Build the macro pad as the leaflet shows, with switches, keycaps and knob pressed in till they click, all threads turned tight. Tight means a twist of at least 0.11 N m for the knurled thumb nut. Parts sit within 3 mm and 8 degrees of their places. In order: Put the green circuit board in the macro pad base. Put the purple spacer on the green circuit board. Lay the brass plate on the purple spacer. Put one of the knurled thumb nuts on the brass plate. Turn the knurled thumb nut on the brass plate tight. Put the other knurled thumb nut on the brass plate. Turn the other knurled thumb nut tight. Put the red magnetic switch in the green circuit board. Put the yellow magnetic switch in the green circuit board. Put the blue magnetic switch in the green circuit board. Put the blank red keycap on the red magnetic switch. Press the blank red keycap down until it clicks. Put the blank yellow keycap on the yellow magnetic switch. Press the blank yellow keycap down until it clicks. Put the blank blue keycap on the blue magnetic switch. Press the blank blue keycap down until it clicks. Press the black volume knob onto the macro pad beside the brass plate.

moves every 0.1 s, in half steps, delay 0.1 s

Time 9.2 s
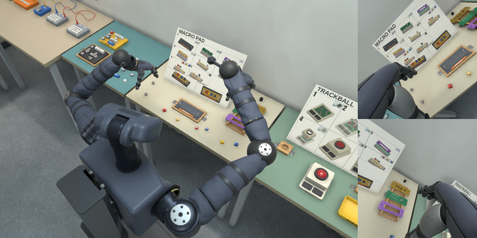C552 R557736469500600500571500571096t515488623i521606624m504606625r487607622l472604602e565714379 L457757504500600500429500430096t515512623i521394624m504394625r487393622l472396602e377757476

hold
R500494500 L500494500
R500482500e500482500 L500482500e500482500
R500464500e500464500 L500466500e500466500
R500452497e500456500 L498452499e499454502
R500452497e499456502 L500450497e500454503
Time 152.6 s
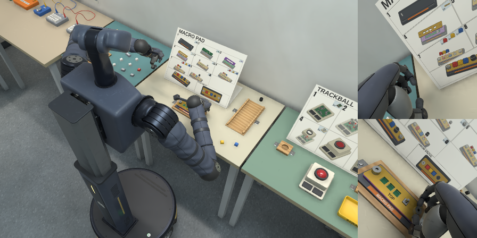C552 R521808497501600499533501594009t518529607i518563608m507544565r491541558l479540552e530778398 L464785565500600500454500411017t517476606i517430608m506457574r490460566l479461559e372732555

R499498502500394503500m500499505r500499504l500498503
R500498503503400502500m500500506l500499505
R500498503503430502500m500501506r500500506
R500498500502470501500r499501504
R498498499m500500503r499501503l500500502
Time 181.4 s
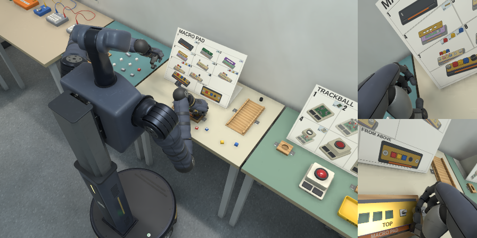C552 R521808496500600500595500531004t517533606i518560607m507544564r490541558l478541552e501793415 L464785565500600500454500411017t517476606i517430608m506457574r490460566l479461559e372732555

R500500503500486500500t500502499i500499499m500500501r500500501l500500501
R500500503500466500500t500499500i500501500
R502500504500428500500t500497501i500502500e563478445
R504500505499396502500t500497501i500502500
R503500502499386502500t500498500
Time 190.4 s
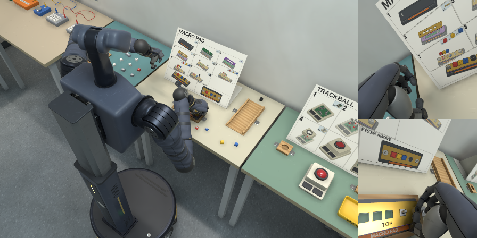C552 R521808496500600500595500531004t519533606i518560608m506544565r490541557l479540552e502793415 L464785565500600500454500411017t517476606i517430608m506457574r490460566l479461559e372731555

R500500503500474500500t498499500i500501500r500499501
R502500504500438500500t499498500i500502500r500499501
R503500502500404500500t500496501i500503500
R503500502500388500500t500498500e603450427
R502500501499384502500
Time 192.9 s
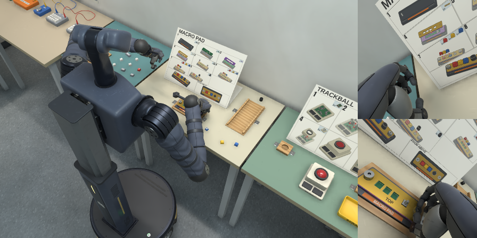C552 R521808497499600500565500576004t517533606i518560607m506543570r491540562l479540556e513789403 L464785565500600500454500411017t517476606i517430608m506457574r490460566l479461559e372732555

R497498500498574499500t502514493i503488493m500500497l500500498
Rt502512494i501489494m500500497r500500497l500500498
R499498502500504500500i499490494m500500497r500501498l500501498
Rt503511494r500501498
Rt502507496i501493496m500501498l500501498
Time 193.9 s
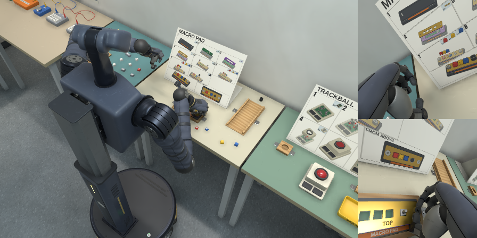C552 R521808496500600500593500536005t518532607i519560608m506544563r490541557l478541551e502793414 L464785565500600500454500411017t517476606i517430608m506457574r490460566l479461559e372732555

R503500502499396502500
R503500502500386500500t500499500
R500500503502384501500t500500499
R499498502500384503500
R499498502500386503500t499500499
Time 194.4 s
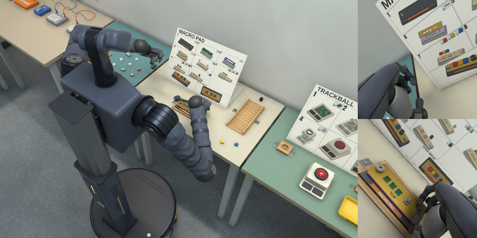C552 R521808497501600499526501596008t518530607i519563608m507543564r490541558l478541552e526781398 L464785565500600500454500411017t517476606i517430608m506457574r490460566l479461559e372732555

R500500503500390503500
R500498503502408504500m500500504r500500502l500500502
R500496503503450502500i499501500m500500505
R500498500502484501500
Rt501500500r500500502l500500501
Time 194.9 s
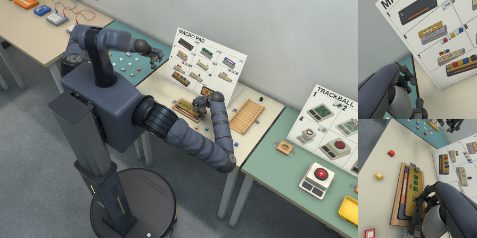C552 R521808498500600500445500583008t517530606i519563608m507543567r490541559l478541554e542768401 L464785565500600500454500411017t517476606i517430608m506457574r490460566l479461559e372732555

hold
R500500500500504500500t500505500i500495500m500500505r500499506l501498505
R500502500500514500500t500505500
R500502500500530500500t500502500i500498500l501499504
R498500499498564499500t501504497i501497497m500501500r500501500l500500501e472526474
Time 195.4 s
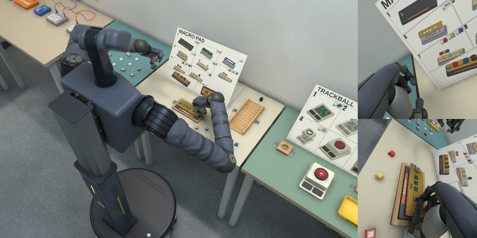C552 R521808498500600500448500585005t517532607i518561608m507543573r490540565l479539558e542768400 L464785565500600500454500411017t517476606i517430608m506457574r490460566l479461559e372732555

R500502497498596499500t502511494i502491494m500500497r500500497l500501498
R500500497500610500500t503516492i503487492l501500497
R497498498500614500500t502514493m500500497r500500497l501501497e412574512
R497498498501616498500t503515493i502486493m500500497r500500497l501501498
R496498499501616498500m500500497r500500497l500500498
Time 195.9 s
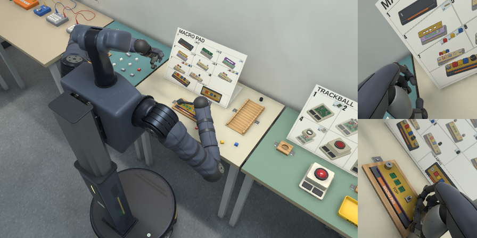C552 R521808497500600499529501596003t516534605i522560607m507543571r490540563l479539557e527780397 L464785565500600500454500411017t517476606i517430608m506457574r490460566l479461559e372732555

R496498499500616500500t504514493i497488493m500500497r500500497l500500498
R494500501498608499500t505513494i493490494m500500497r500500497l500500498
R496500502498568499500t506511494i494490494m500500497l500501498
R499500502498526499500t505510495i498491495m500500497r500501498l500501498
R501500498t504509495i500492495m500501498l500501498
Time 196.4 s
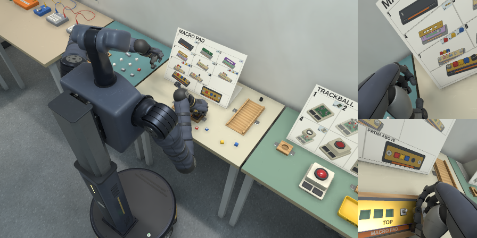C552 R521808497500600500594500533003t516534606i519560608m507543566r491540559l479540553e502793414 L464785565500600500454500411017t517476606i517430608m506457574r490460566l479461559e372732555

Rt503508496i501493496m500501498r499501498
R500500500498498499500t502506497i501495497
R500500503500488500500t500502499i500498499m500499500r500500501
R500500503500470500500t499499500i500501500m500499501l500500501e529492477
R503500502499436502500t500498500i500502500
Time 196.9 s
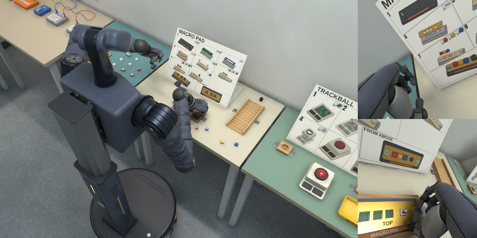C552 R521808496500600500593500537004t518533606i518560608m507544563r490541557l478541551e505792412 L464785565500600500454500411017t517476606i517430608m506457574r490460566l479461559e372732555

R504500505499402502500t500496501i500503500
R502500504500388500500t500497500
R500500503502384501500
R499498502500384503500t500500499m500500502r500499501l500499501
R500498503500386503500t500501500m500500506r500498503
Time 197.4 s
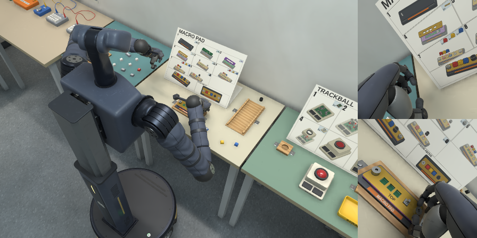C552 R521808497501600499524501597010t518529607i518564608m507543564r490541558l478541552e530778397 L464785565500600500454500411017t517476606i517430608m506457574r490460566l479461559e372732555

R500498503500388503500m500500506l501498503
R500498503502394504500m500500506r499501504l501498503
R500498503503432502500m500500504r500501504l501498503
R499498502503474502500m500500503l500500502
Rm500500502r500500502l500500502
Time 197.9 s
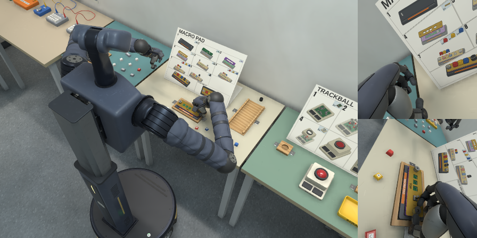C552 R521808498501600500446501584009t518530607i518564608m507543572r490540563l479538556e542767401 L464785565500600500454500411017t517476606i517430608m506457574r490460566l479461559e372732555

Rr500500502
R500500500t500504500i500497500l500500502
R500500500500510500500t500505500i500495500
R500500500498526499500t500503500i500497500e488510489
R500500500498558499500t500504498i500497498r500500499l500501500e459538478
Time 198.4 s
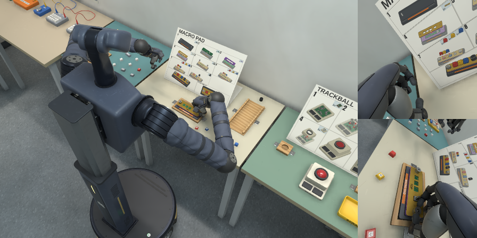C552 R521808498500600500447500584006t518531607i518561608m507543574r490540566l479539559e542767400 L464785565500600500454500411017t517476606i517430608m506457574r490460566l479461559e372732555

R500502497500590500500t501509495i502493495m500500497r500500497l501501498e436558473
R500500497500608500500t502515491i503488492
R500500497500614500500t502514493m500500497r500500497l501500497
R497498498501616498500t502514493i501487493m500500497r500500497
R497498498500616497500m500500497l500500498
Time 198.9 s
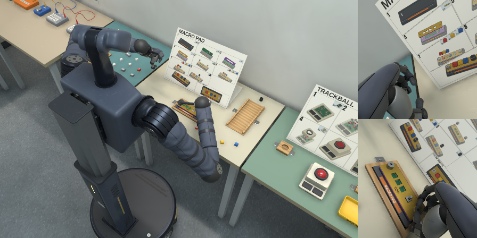C552 R521808497499600500525500597003t517533606i520560607m507543571r491540563l479539557e526781397 L464785565500600500454500411017t517476606i517430608m506457574r490460566l479461559e372732555

R498498499498618499500m500500497r500500497l500500498
R498500499498614499500t502513494i502488494m500500497l500500498e405538589
R498498499498578499500t502512494i502489494m500500497r500500497l500501498e450516565
R500498500498532499500t502511494m500500497l500501498
Ri502490494r499501498l500501498
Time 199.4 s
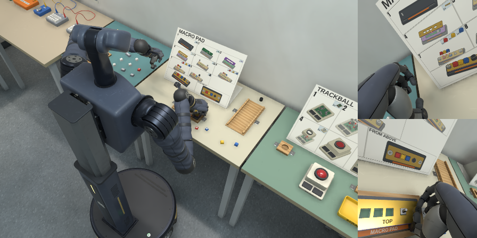C552 R521808496500600500594500534003t517534607i518560608m507543566r491540559l479540553e502793414 L464785565500600500454500411017t517476606i517430608m506457574r490460566l479461559e372732555

R500498500500500500500t502510495i502491495m500501498
Rt502509496i502492496
R500498500500490500500t501504498i501497498m500501500
R502500501500476500500t500499500i499500500m500499501r501499501l500500501
R502500504500444500500t499498500i499502500
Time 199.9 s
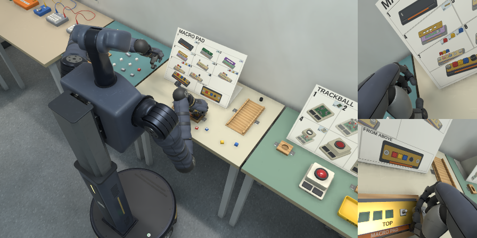C552 R521808496500600500594500534004t518533606i519560608m507544563r490541557l478541552e502793414 L464785565500600500454500411017t517476606i517430608m506457574r490460566l479461559e372732555

R502500504499408502500t499497501i499503500
R503500502499390502500e603450424
R502500501502384501500t500499500
R500500503502384501500t500500499
R499500502500386503500
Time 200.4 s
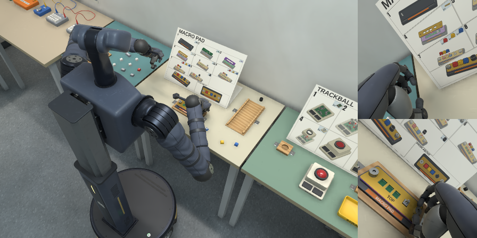C552 R521808497501600499539500592008t517530607i518563608m507543564r491540558l478541553e523783399 L464785565500600500454500411017t517476606i517430608m506457574r490460566l479461559e372731555

R499498502500386503500e580432506
R500498503500390503500m500500501
R500498503503424502500m500500503r500500502l500500502
R502496501503468502500m500500503
hold
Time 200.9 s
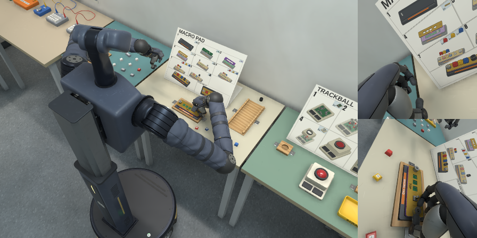C552 R521808498501600500447500585008t517530607i518563608m507543566r491540558l478541553e542768401 L464785565500600500454500411017t517476606i517430608m506457574r490460566l479461559e372732555

Rl501499501
Rt500502500i500498500m500500506r499500505l501498505
R500502500500508500500t500505500i500495500m499500507r499501506
R500502500500520500500
R498500499498544499500t500502499i500498499
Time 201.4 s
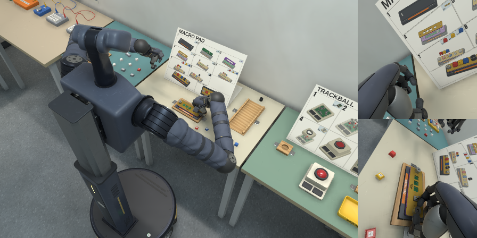C552 R521808498500600500446500584006t517531607i518561608m507543572r490539564l479539558e542768400 L464785565500600500454500411017t517476606i517430608m506457574r490460566l479461559e372732555

R498500499498572499500t501508495i501493495m500501498r500500498l500501498
R498500499500586500500t503514492i503488492m500500497r500500497e453542480
R500500497500590500500i503488493m500500497l501500497
R498500499500592500500t503515493i502487493m500500497r500500497l501500498
R497500498501592498500t504514494i501487494m500500497r500500497l501500498
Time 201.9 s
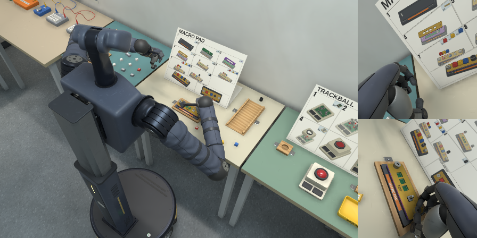C552 R521808497500600499508501600003t516533606i520560607m506543571r490540563l479540557e533776396 L464785565500600500454500411017t517476606i517430608m506457574r490460566l479461559e372732555

R498498499501592498500t504513494i501488494m501500497l500500498
R498500499498592499500i502489494m500500497r500500497l500500498
R497500500498564499500t504512494i500490494m500500497l500500498
R497500500498528499500t504511495i501491495m500500497r500501497l500501498
Rt505510495m500500497l500501498
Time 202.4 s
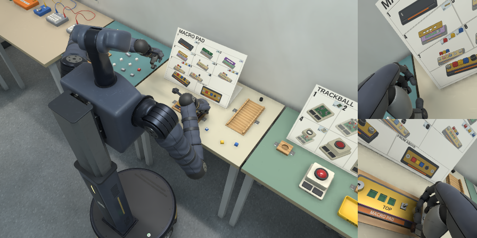C552 R521808497500600500576500565003t515533606i518560608m506543566r490540559l479540554e513789405 L464785565500600500454500411017t517476606i517430608m506457574r490460566l479461559e372732555

Ri502492495m500501498
Ri502492496r500501499l500501499
R500500500500510500500t503509496m500501499l500501499
R500500500500526500500i501492496m500501499
R499500502500524500500r499501499
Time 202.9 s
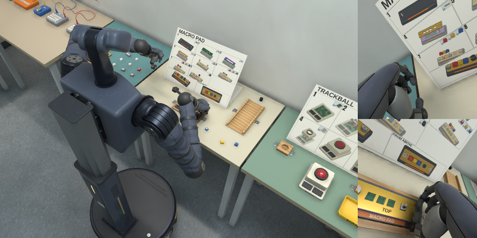C552 R521808497500600500579500561004t517533606i519560608m506544563r490542557l478541552e511790407 L464785565500600500454500411017t517476606i517430608m506457574r490460566l479461559e372732555

hold
R500500500499502502500
hold
Rt504508496i501493496r500501500
R500500500500492500500t501504498i500497498
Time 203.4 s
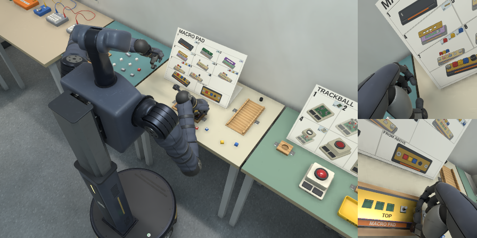C552 R521808497500600500585500552004t516533606i518560608m506545563r490542556l478542551e508791409 L464785565500600500454500411017t517476606i517430608m506457574r490460566l479461559e372732555

R500500500500480500500t500499500i500501500r500499500
R502500501500454500500t500498500i500502500r500499500
R503500502500422500500t500497501i500503500
R502500501500404500500t500498500e590446445
R500500503500400500500
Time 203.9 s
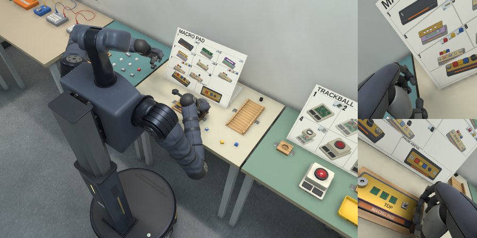C552 R521808497500600500562500579008t516531607i518562608m506545563r490542556l478542551e517787402 L464785565500600500454500411017t517476606i517430608m506457574r490460566l479461559e372732555

R500500503500400503500m500500501r500500501l500500501
R500498503500400503500t501500500m500499505r500500503l500500503
R499498502502400501500m500499506r500499503l500499503
R499500502502402501500m500500506
R500498503500430503500m500500505r500500502l501498503
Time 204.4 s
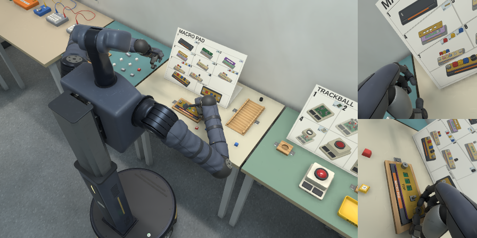C552 R521808498501600499472501596009t517530607i518563607m506544567r490542559l478541553e539770397 L464785565500600500454500411017t517476606i517430608m506457574r490460566l479461559e372732555

R500498503500470503500m500500504r500500502l501498503
Rm500499503l501499503
Rr500500502
Ri500499501m500500502r500499505l500500503
Ri500495501
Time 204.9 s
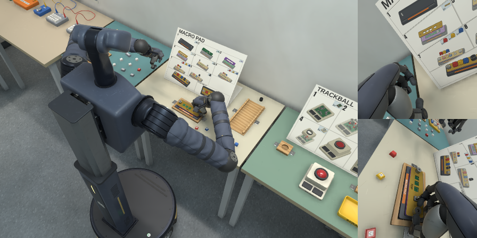C552 R521808498500600500444500583009t517530607i518564607m506543573r490541562l479539557e543766401 L464785565500600500454500411017t517476606i517430608m506457574r490460566l479461559e372732555

Ri500495500
R498500499500502500500i500494500
R498500499500504500500t500502499i500498499
R500500500500508500500t501510496i502492495m500500498r500500498l501500498
R501500498500512500500t502517492i503485490m500500497r500500497
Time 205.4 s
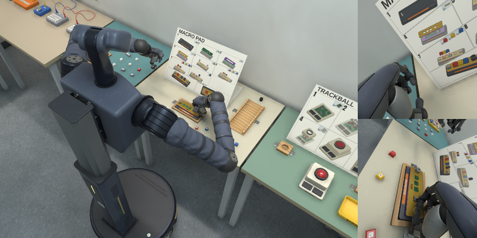C552 R521808498500600500445500584006t517530607i518559609m506543574r490540566l478539560e543766401 L464785565500600500454500411017t517476606i517430608m506457574r490460566l479461559e372732555

R500500497500540500500t503520489i504482488m500500497l501501497e483514480
R500500497498576499500m500500497r500500497
R500500497500598500500t504520489i503481488m500500497r500500497l501500497
R500500497501604498500m500500497r500500497l500500498e432564495
R501500496501606498500m500500497r500500497l500500498
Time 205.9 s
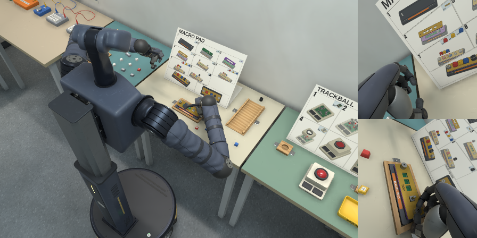C552 R521808498500600500493500600004t515533606i518559608m506544569r490540562l479540556e537772396 L464785565500600500454500411017t517476606i517430608m506457574r490460566l479461559e372731555

R501500496500604500500m500500497r500501497l500500498
R500500497498574499500
R500500497498534499500m500500497r500501498l500501498
hold
hold
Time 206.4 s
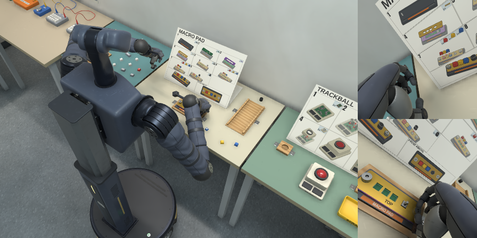C552 R521808497500600500561500579003t513533607i518559608m506544565r490541558l479540553e520786401 L464785565500600500454500411017t517476606i517430608m506457574r490460566l479461559e372732555

R497498500t507518489i504483489m500501499r500501499l500501499
R497496500t503508496i501492496
R497494500t500499500i500500501m500500501r500500501l500499500
R497490500t500498500i500502500r500499501l500499501
R498474499t500496500i500503500
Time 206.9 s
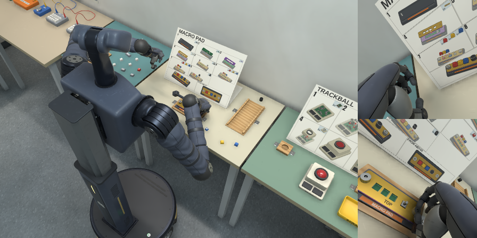C552 R521808497500600500561500579004t513533607i518559609m506544563r490542557l478541552e520786402 L464785565500600500454500411017t517476606i517430608m506457574r490460566l479461559e372732555

R498458496500498500500t500495502i500504499
R498456489500494500500t501492500i499509499m500499503r500500502l501500502
R498466476500490500500t502495499m500500506r500498503l501498503
R497478460500484500500t503497499m500500506r500500506l501499505
R496488448500480500500m500500506r500500504
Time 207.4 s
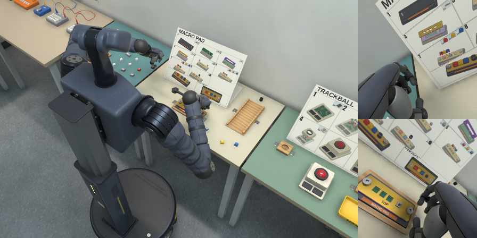C552 R520799494500600500558500581016t514525607i517568608m506543567r490540560l479540554e522784402 L464785565500600500454500411017t517476606i517430608m506457574r490460566l479461559e372732555

R495496439500478500500r500501503
R493502438500476500500t501500500m500500503r500500502l500500502
R494510448500480500500
R496520462499486502500r499500502
R498532479499492502500l500500501
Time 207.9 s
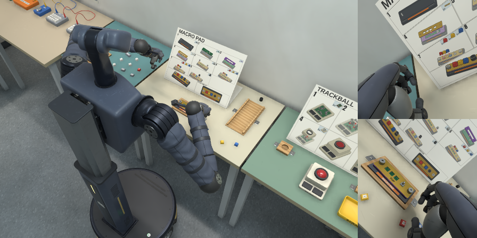C552 R519798479500600500541500591018t517524607i517570608m506543574r491540565l479539559e527776382 L464785565500600500454500411017t517476606i517430608m506457574r490460566l479461559e372732555

R500538490r500500501
R500526497
hold
hold
hold
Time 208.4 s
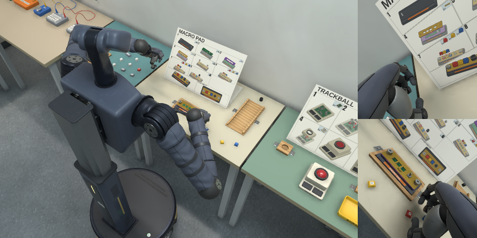C552 R519805476500600500537500593018t517524607i517570608m506543574r490540566l478539560e526773376 L464785565500600500454500411017t517476606i517430608m506457574r490460566l479461559e372732555

R503516500t500502499i500498499
R503532500501500498500t500505498i500496498m500500498r500500498l500500499
R500536500t500502499i500498499m499500500r500500499l501500500
R500532500t500504499i500497499m500500498r500500498l501500498
R500518500t500498501i500501501m500500501r500500501l500500501
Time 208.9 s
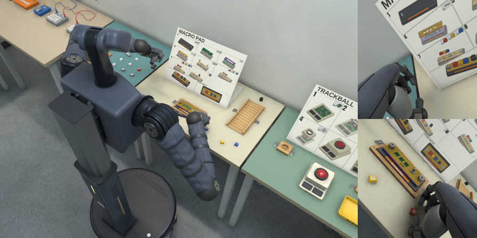C552 R519811476500600500537500593013t517527605i517567606m506543573r490540565l479539559e524774374 L464785565500600500454500411017t517476606i517430608m506457574r490460566l479461559e372732555

Rt500501500i500498500r499500500l500501500
Rt500498501i499501501r500500501l500500501
Ri500501501
Rt500503501i500497501
Rt501505500i501495500
hold
Ri501495500
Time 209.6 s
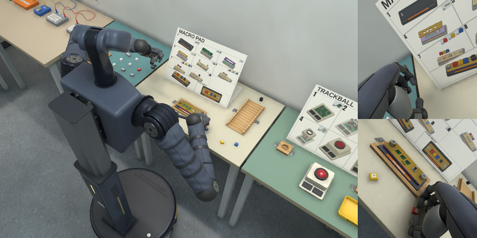C552 R519812476500600500537500593008t517530606i518564608m506543574r490540566l479539560e523774374 L464785565500600500454500411017t517476606i517430608m506457574r490460566l479461559e372732555

Ri500495500
Rt500501500i500495500
Rt500502500i501495500
Rt500503500i501495500
Rt499500500i500499500
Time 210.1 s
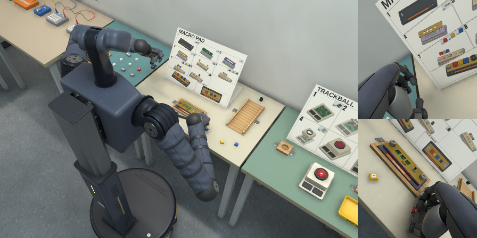C552 R519812476500600500537500593003t518533606i518558608m506543574r490540566l479539560e523774374 L464785565500600500454500411017t517476606i517430608m506457574r490460566l479461559e372732555

Rt500502498i500498498l500500499
Rt501505497i501496496m500500497r500500497l500500497
Rt501506497i501494496l501500497
Rm500500497r500500497
R500498500t500506497m500500497r500500497l501501497
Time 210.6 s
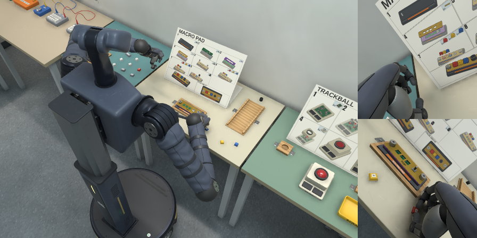C552 R519812476500600500537500593002t518533606i519558608m506543572r490540563l479539557e523774374 L464785565500600500454500411017t517476606i517430608m506457574r490460566l479461559e372732555

R500496500i501493497m500500497
R500490500m500500497r500500497
R500482500m500500497r500500497l500500498
R500476500
R500476500m500500497r499501498l500500498
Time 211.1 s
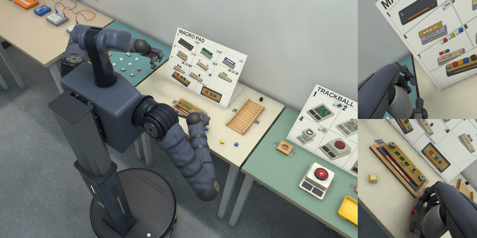C552 R519810476500600500537500593002t518533607i518558608m506543567r491540559l479540554e524774374 L464785565500600500454500411017t517476606i517430608m506457574r490460566l479461559e372732555

R500486500
hold
Rm500501498r500501499l500501499
hold
R500496500
R499480502m500501499r500501499l500501499
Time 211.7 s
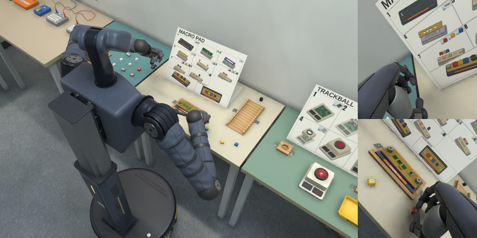C552 R519807476500600500537500593003t518533607i518558608m506544563r490541557l478541552e525774375 L464785565500600500454500411017t517476606i517430608m506457574r490460566l479461559e372732555

R496462505500502500500
R491462518500504500500
R484472535498508499500
R474486555498512499500
R466496574500516500500
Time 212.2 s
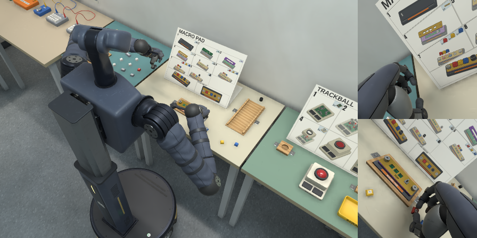C552 R517799480501600500540500591003t518533607i518558608m506545562r490542556l478542551e525777383 L464785565500600500454500411017t517476606i517430608m506457574r490460566l479461559e372732555

R462500586500522500500e461546618
R458500591500524500500
R460498582500520500500
R465500571500516500500
R475510554501512498500
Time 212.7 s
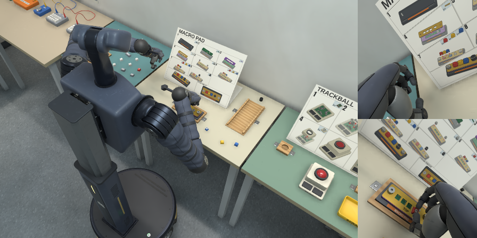C552 R507799502500600499557500582003t518533607i518558608m506545562r490542556l478542551e514789414 L464785565500600500454500411017t517476606i517430608m506457574r490460566l479461559e372732555

R483522537501508498500
R490530520502504501500
R497530508
R500520500
R500508497
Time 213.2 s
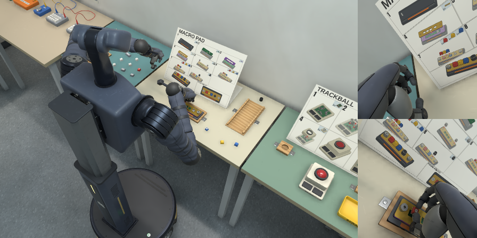C552 R503805512500600500562500578003t518533607i518558608m506545562r490542556l478542551e508790422 L464785565500600500454500411017t517476606i517430608m506457574r490460566l479461559e372732555

hold
hold
R501502498
R501506498
R501506498
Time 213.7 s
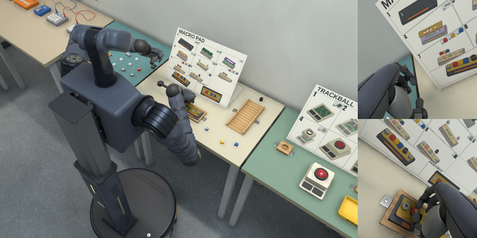C552 R503806511500600500562500578003t518533607i518558608m506545562r490542556l478542551e508790421 L464785565500600500454500411017t517476606i517430608m506457574r490460566l479461559e372732555

R500504500
R497504500
R496502502
R501502498
R505502496
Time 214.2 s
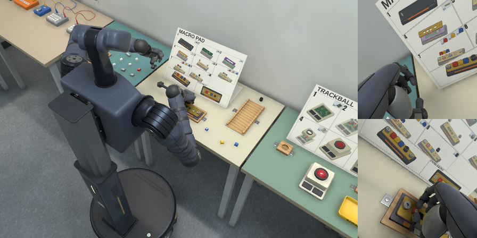C552 R502807511500600500562500578003t518533607i518558608m506545562r490542556l478542551e508791420 L464785565500600500454500411017t517476606i517430608m506457574r490460566l479461559e372732555

R504502498
R500502500
R500504500
R500504500
hold
